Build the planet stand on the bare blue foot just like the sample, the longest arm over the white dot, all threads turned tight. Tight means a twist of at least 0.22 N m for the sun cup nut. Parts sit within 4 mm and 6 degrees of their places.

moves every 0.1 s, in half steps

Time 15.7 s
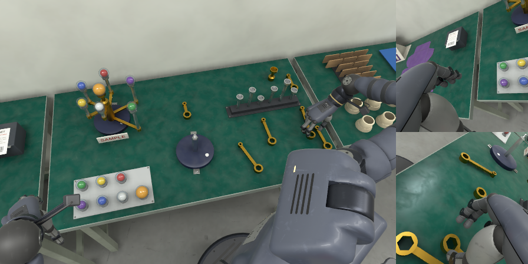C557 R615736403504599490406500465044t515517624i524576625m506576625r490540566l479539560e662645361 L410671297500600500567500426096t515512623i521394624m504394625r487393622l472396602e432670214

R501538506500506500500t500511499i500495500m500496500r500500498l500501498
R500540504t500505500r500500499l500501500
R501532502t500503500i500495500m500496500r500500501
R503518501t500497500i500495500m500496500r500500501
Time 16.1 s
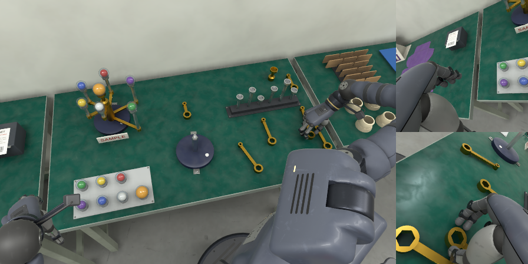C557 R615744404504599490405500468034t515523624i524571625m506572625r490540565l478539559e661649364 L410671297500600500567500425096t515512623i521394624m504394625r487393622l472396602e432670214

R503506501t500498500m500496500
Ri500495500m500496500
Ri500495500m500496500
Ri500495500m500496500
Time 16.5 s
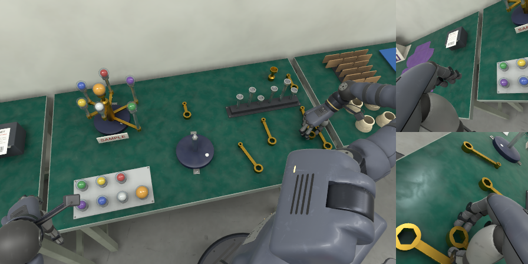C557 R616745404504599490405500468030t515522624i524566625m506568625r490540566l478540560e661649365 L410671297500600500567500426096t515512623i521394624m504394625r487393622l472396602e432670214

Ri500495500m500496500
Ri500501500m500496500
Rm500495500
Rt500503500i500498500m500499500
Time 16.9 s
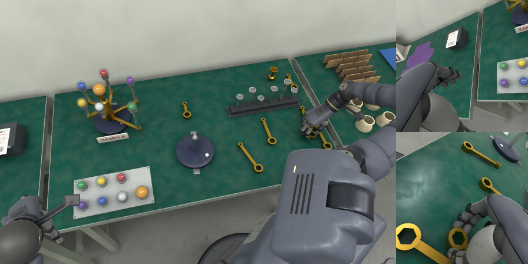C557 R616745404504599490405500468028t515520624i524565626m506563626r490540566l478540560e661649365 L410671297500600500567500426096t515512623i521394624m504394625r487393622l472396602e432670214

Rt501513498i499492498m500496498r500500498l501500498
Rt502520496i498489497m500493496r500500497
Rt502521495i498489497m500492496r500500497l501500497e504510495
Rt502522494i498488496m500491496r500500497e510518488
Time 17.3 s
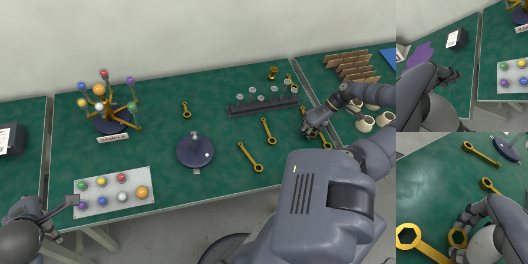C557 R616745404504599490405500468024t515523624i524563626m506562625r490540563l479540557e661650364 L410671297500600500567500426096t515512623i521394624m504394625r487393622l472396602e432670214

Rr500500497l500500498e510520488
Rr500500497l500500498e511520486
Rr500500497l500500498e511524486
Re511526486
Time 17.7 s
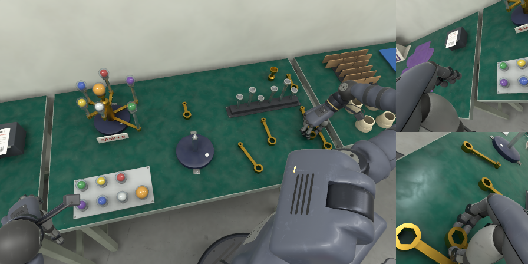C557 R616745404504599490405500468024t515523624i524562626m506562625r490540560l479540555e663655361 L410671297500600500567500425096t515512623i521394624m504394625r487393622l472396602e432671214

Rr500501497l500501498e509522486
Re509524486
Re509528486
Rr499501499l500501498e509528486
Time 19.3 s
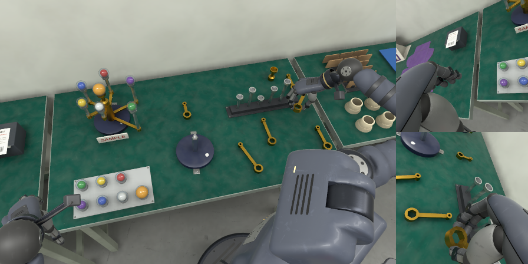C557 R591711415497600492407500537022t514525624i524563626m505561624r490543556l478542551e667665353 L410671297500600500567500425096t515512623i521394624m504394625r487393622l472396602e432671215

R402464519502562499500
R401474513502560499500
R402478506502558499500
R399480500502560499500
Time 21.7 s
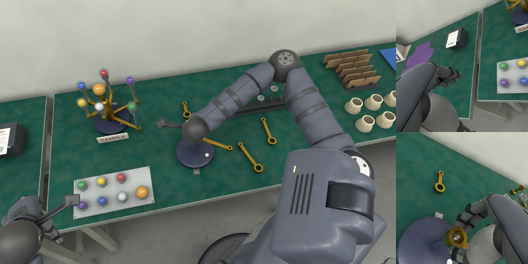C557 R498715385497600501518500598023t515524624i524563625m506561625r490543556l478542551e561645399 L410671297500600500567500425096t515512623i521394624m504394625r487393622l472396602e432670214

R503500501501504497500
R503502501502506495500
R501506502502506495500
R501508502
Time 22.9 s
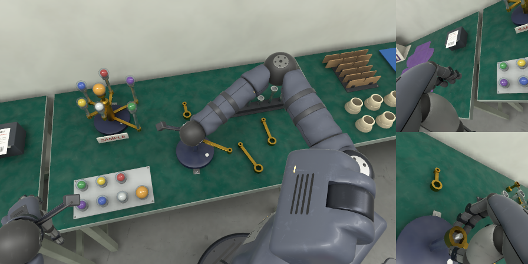C557 R498719386500600503522497597023t515524624i524563625m506561625r490543556l478542551e558647398 L410671297500600500567500425096t515512623i521394624m504394625r487393622l472396602e432670214

R502534499501502506500
R502538499503502514500
R504534498504500521500e513514507
R504528498505500522500
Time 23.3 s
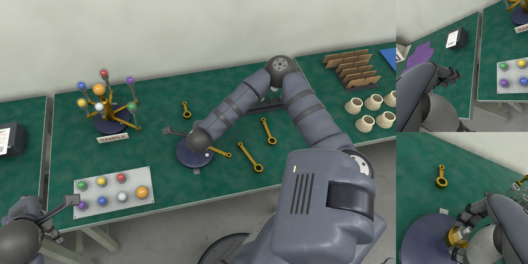C557 R499727386488599505523498597023t515524624i524563626m506561625r490543556l478542551e560651399 L410671297500600500567500425096t515512623i521394624m504394625r487393622l472396602e432670214

R504532498507500521500t503523493i497484494m500491496
R504544498505500518500t503522494i497485495m500492497
R504552498503500514500t503525492i497483494m500490496
R502550499500500509500t503528491i497481493m500489496
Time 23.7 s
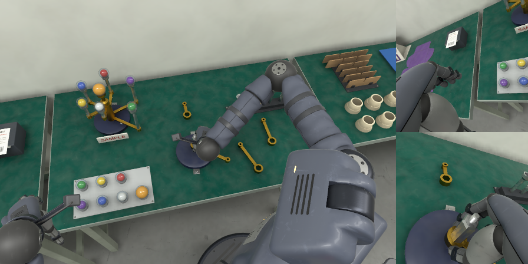C557 R499735385476597508524497597023t516525624i524563626m506562624r490543556l478542551e562657401 L410671297500600500567500425096t515512623i521394624m504394625r487393622l472396602e432670214

R500542500t502522494i497485495m500491497
R499526498t501508499i499495499m500497499
Rt500499500i499501500m500501500
R498504501500500500500t500498500i500502500m500502500
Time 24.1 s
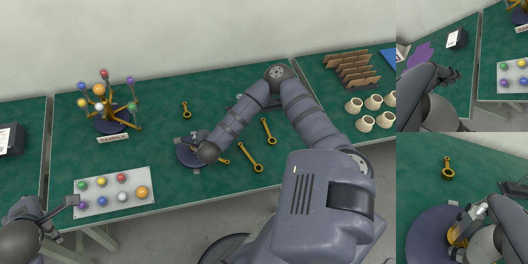C557 R499739385475597508524498597025t515524624i525565626m506562625r490543556l478542551e562661401 L410671297500600500567500426096t515512623i521394624m504394625r487393622l472396602e432670214

Rt500497500i499503500m500503500
R500500500t500496500i500504500m500504500
Rt500491500i500511499m500513500r500498504l500499504
Rt500494500m500511500r500499503l500499503
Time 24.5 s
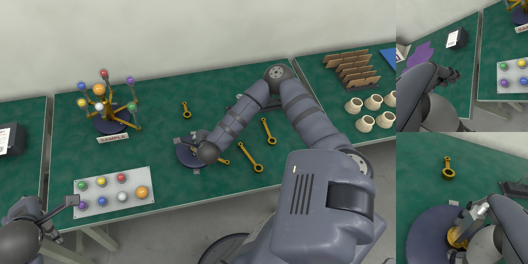C557 R499740385475597508524498597036t515518624i524570626m506569625r490542557l478541552e562661401 L410671297500600500567500426096t515512623i521394624m504394625r487393622l472396602e432670214

Rt500499500r500498506l501498506
Ri500502500r500499504l500500503
Rl500500503
Rr500500502l500500502
Rr500500502
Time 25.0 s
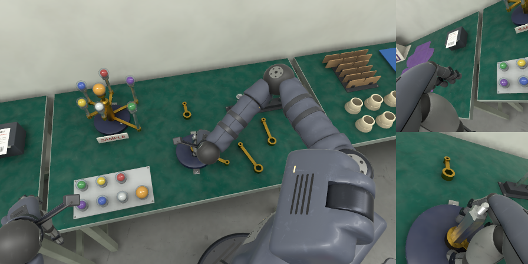C557 R499740385475597508524498597044t515517624i524577625m506576625r490540564l478540558e562661401 L410671297500600500567500426096t515512623i521394624m504394625r487393622l472396602e432670214

Rr500500502
Rr500500502l501500501
R500496500r500500502
R500472500e502480499
R500446500l500499501e507460501
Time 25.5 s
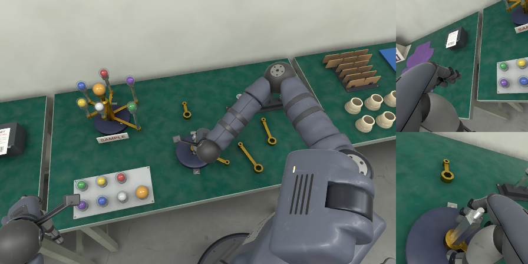C557 R499737385475597508524498597044t515517624i524577625m506576625r490540566l479540559e562659401 L410671297500600500567500426096t515512623i521394624m504394625r487393622l472396602e432671215

R500426500e514454502
R500416500e519450502
R504412503500498500500e525446501
R508410507500492500500
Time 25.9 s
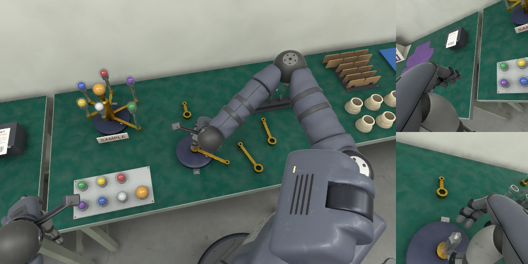C557 R499719386475596508523498597044t515517624i524577625m506576625r490540566l479539560e566648401 L410671297500600500567500425096t515512623i521394624m504394625r487393622l472396602e432671214

R524416519501472497500
R540424533500454496500
R552442540498442496500
R559458539498434496500e664502499
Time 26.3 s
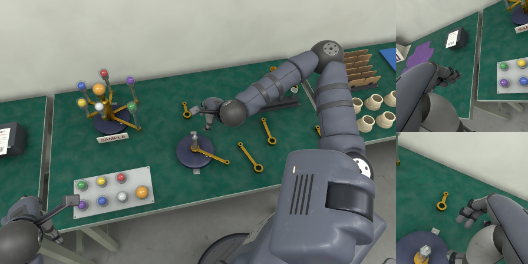C557 R508702393476597498486499599044t515517624i524577625m506576625r490540566l479539560e590641403 L410671297500600500567500425096t515512623i521394624m504394625r487393622l472396602e432671214

R564472537501432497500e667518483
R568484532503432496500
R572496526502432495500
R574506518502432495500
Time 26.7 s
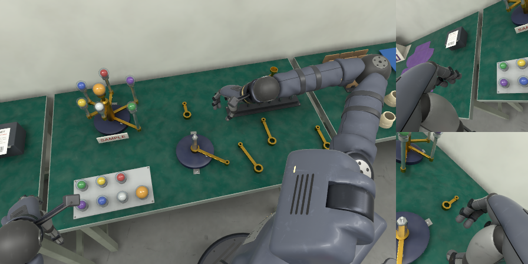C557 R524699399483598488438499579044t515517624i524577625m506576625r490540566l479539560e625648397 L410671297500600500567500426096t515512623i521394624m504394625r487393622l472396602e432670214

R575518506503432496500
R573528494504430498500
R567536481504430498500
R558542472504430498500
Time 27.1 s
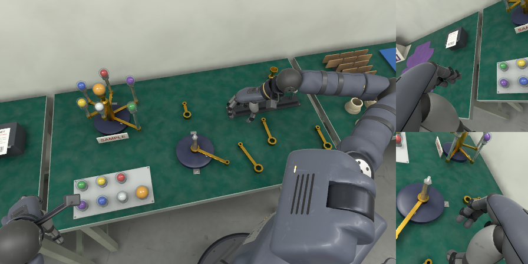C557 R538704397491598484410499543044t515517624i524577625m506576625r490540566l479539560e644659386 L410671297500600500567500425096t515512623i521394624m504394625r487393622l472396602e432670214

R550546463505430497500
R546548458505430497500
R540550452504430498500
R536550448504430500500
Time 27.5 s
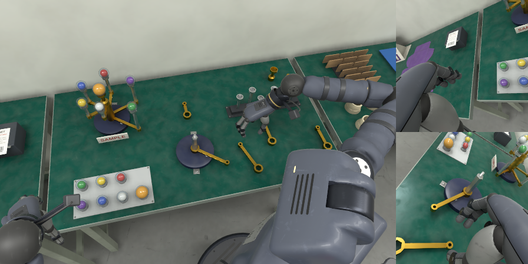C557 R550716386501599485401499485044t515517624i524577625m506576625r490540566l479539560e649663381 L410671297500600500567500426096t515512623i521394624m504394625r487393622l472396602e432670214

R531550446504430500500
R527552443504432500500
R524558438504434503500
R521560435504442503500
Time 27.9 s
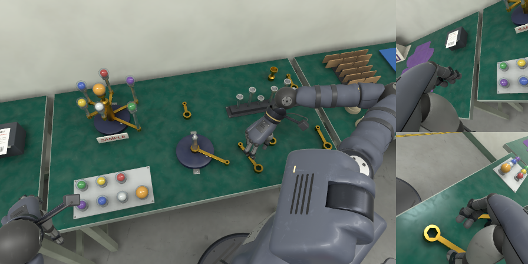C557 R556729373507599491421500439044t515517624i524577625m506576625r490540566l479539560e646663384 L410671297500600500567500425096t515512623i521394624m504394625r487393622l472396602e432670214

R515554447503462501500
R508542464500482500500
R503522480
hold
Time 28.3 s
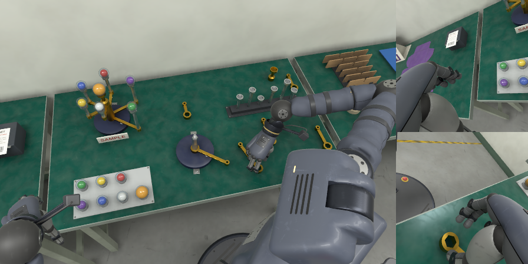C557 R557736366508599492430500429044t515517624i524577625m506576625r490540566l479539560e643663387 L410671297500600500567500425096t515512623i521394624m504394625r487393622l472396602e432670214

R502500499500500500500
hold
R500500500
hold
R500504500
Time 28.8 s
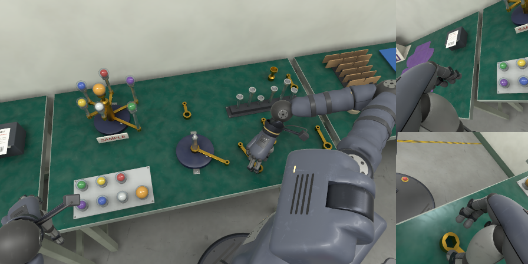C557 R558736366508599492430500429044t515517624i524577625m506576625r490540566l479539560e643663387 L410671297500600500567500425096t515512623i521394624m504394625r487393622l472396602e432670214

R500520500
R499536503t500504500i499496500m500497500
R499538503t500505500i499495500m500496500
R500532500i500495500
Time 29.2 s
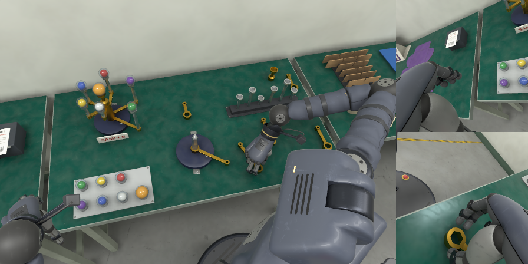C557 R557744366508599492430500429037t515521624i523573625m506573625r490540566l479539560e641664389 L410671297500600500567500426096t515512623i521394624m504394625r487393622l472396602e432670214

R500520500t500503500i500495500m500496500
Rt500503500i500495500m500496500
Rt500503500i500495500
Rt500503500i500495500m500496500
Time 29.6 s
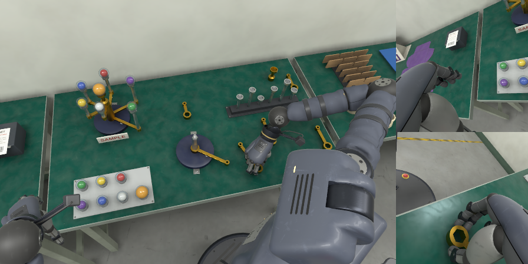C557 R557745366508599492430500429030t515523624i524567625m506569625r490540566l479539560e640664390 L410671297500600500567500426096t515512623i521394624m504394625r487393622l472396602e432670214

Rt500504500i500495500m500496501
Rt500499500i500500499
Rt500501500i500499500m500501500
Rt501513497i499493498m500496498r500500499l500501498
Rt502526493i498487497m500490496r500500497l501500497
Rt502525492i498487496m500489496l501500497
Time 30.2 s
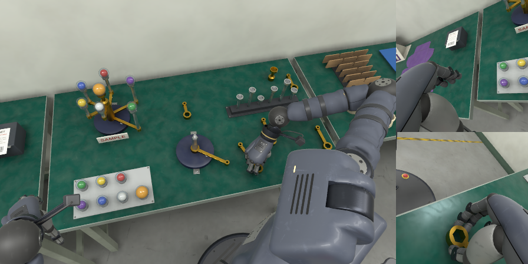C557 R557745366507599492430500429025t515525624i524566625m506566625r490540565l478539559e640664390 L410671297500600500567500426096t515512623i521394624m504394625r487393622l472396602e432670214

R500496500t502522493i498486496r500500497l501501497
R499474503500502500500r500500497l501501497
R493448508501506502500r500500497
R478430527503522501500r500500497l500500498
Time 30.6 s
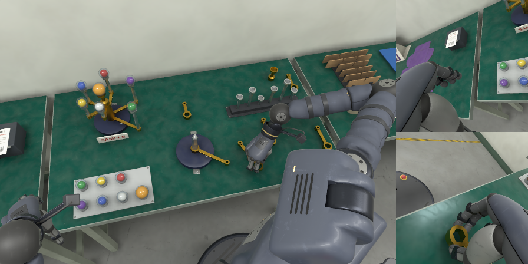C557 R557739367507599492428499430023t515527624i524565626m506565625r490540561l479540555e642664388 L410671297500600500567500425096t515512623i521394624m504394625r487393622l472396602e432670214

R461422547503542501500t502523492i498485495r500500497l500500498
R446424557501556502500t503526491i497484495m500489496l500500498
R434432559503564501500t503529490i497482494m499487495r500501498l500501498
R426438552503568501500t504530488i497481493m499486494e473478521 Le499500498
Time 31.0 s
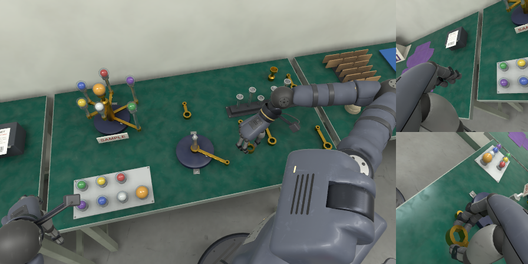C557 R546723379503600492407500464023t515527624i524565626m506565625r491540558l479540552e643662387 L410671297500600500567500426096t515512623i521394624m504394625r487393622l472396602e432670214

R418442547503568501500e457472531
R414448538504566500500m500488495r499501499l500501499e441470539
R408454527504566500500e422462545
R404458516504564500500
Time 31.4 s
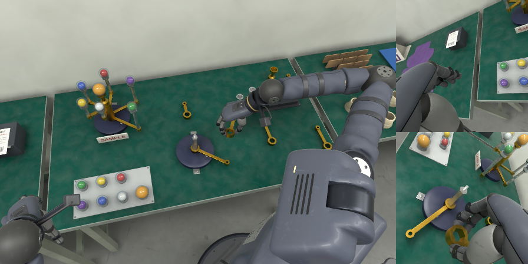C557 R527711388500600494401501514022t515528624i526565626m505564624r490541557l478542551e630654395 L410671297500600500567500426096t515512623i521394624m504394625r487393622l472396602e432670214

R404464507503562501500t504530489r500502499
R402476497503562501500
R399490487504558498500
R418510481502542499500e372476514
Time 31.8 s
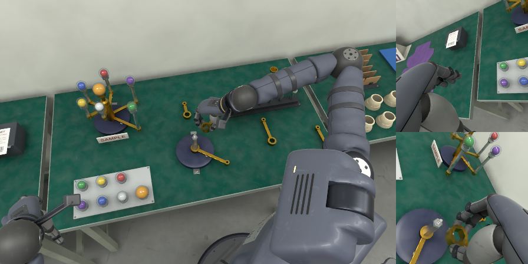C557 R505706388498600496418500557022t515528624i526565626m505563624r490543556l478542551e602646404 L410671297500600500567500426096t515512623i521394624m504394625r487393622l472396602e432670214

R447532485503524501500
R477542490
R495542496500504500500t504525491i496483494m501491496
R503528501t504521493i496485495m501493497
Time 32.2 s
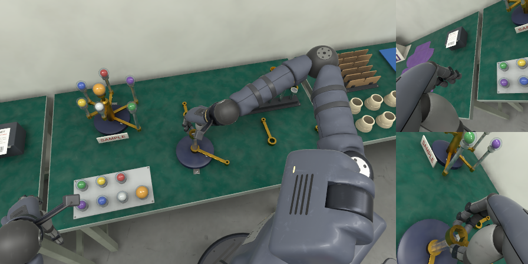C557 R497712385497600497424500565022t515527624i526565626m505563624r490543556l478542551e589647405 L410671297500600500567500425096t515512623i521394624m504394625r487393622l472396602e432670214

R500512500
hold
hold
hold
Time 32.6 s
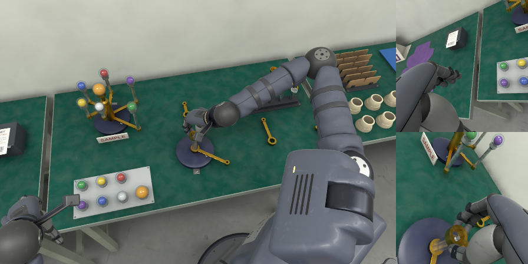C557 R497715385498600497425500566023t516527624i525566626m506564624r490543556l478542551e589648405 L410671297500600500567500425096t515512623i521394624m504394625r487393622l472396602e432670214

R504500500503500501500
R505502502505500502500
R504506503
R503508501503502501500
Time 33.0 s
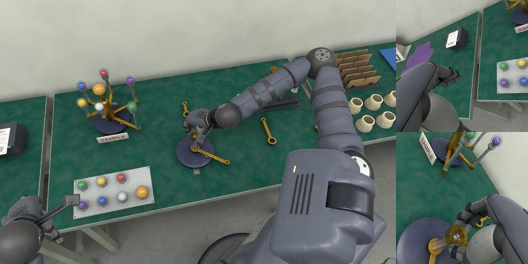C557 R498716386497600499425498566023t516527624i525566626m506564624r490543556l478542551e589649405 L410671297500600500567500426096t515512623i521394624m504394625r487393622l472396602e432670214

R503512501
R502514499
R500510500
hold
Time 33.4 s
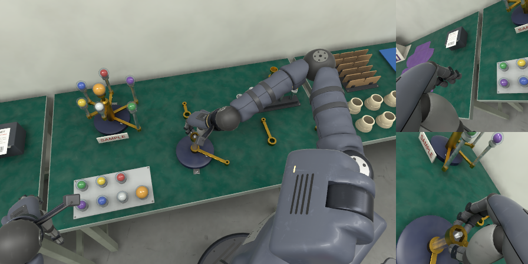C557 R498719386496600500425497566023t516527624i525566626m506564624r490543556l478542551e589650405 L410671297500600500567500426096t515512623i521394624m504394625r487393622l472396602e432670214

hold
hold
R500522500e494506501
R500546500t501521494m500494498e490520503
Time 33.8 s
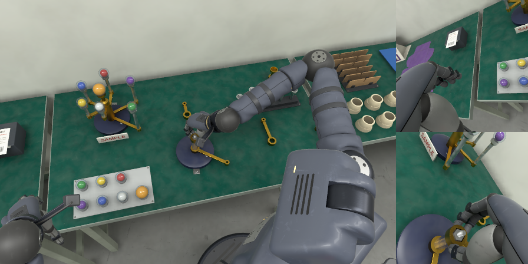C557 R498720386496600500425497566023t516527624i525565626m506564624r490543556l478542551e588651405 L410671297500600500567500425096t515512623i521394624m504394625r487393622l472396602e432670214

R500562500e488532504
R500566500e485536501
R502554499
R500534500t502517495i498488496m500495498
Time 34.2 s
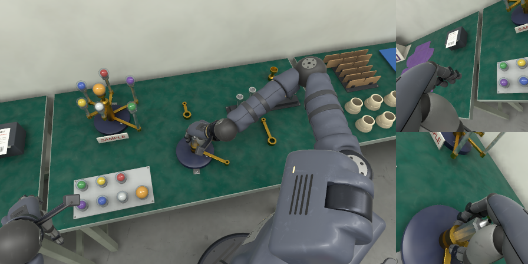C557 R498735386496600500425497566023t515527624i525565626m506564625r490543556l478542551e586658406 L410671297500600500567500426096t515512623i521394624m504394625r487393622l472396602e432671215

R500516500t501506499i499496499m500498499
Rt500499500i500501500m500501500
Rt500498500i500502500m500502500
Rt500497500i500503500m500504500
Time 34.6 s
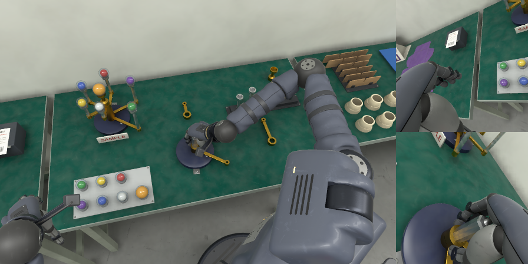C557 R498736386496600500425497566027t515524624i525568626m506566625r490543556l478542551e585660406 L410671297500600500567500425096t515512623i521394624m504394625r487393622l472396602e432671215

Rt500496500i500504500m500504500
Rt500492500i499509500m500510500r500498504l500498504
Rt500494500i499507500r500499503l500499503
Rr500498506l501498506
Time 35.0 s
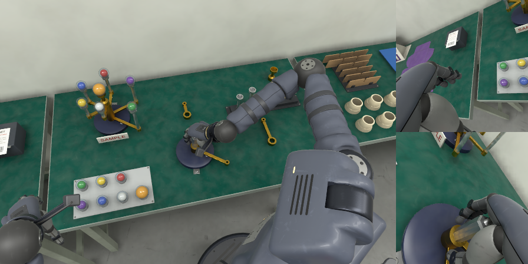C557 R498736386496600500425497566043t515517624i524576626m506575625r490542559l478540554e585660406 L410671297500600500567500425096t515512623i521394624m504394625r487393622l472396602e432671215

Rr500499504
Rr500500504l500500503
Rr500500502l500500502
Rr500500502l500500502
Rr500500502
Rr500500502
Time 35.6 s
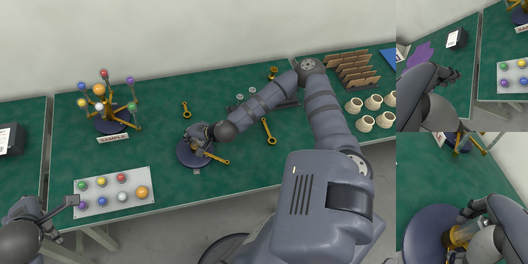C557 R498736386496600500425497566045t515517624i524576626m506576625r490541565l478539559e585660406 L410671297500600500567500426096t515512623i521394624m504394625r487393622l472396602e432671215

R500496500t500501500r500499501
R500472500
R500444500
R502426499e512454496
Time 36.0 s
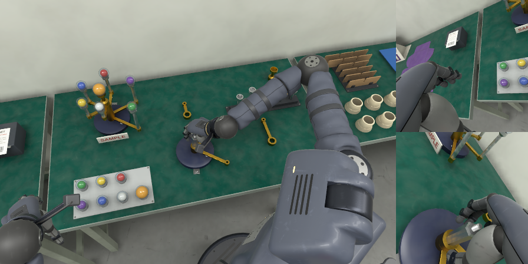C557 R498727386496600500425497566044t515517624i524576626m506576625r490540566l479539559e587656406 L410671297500600500567500425096t515512623i521394624m504394625r487393622l472396602e432671215

R503416501500498500500
R510410502500490500500
R524414503497480499500
R552434509496470500500
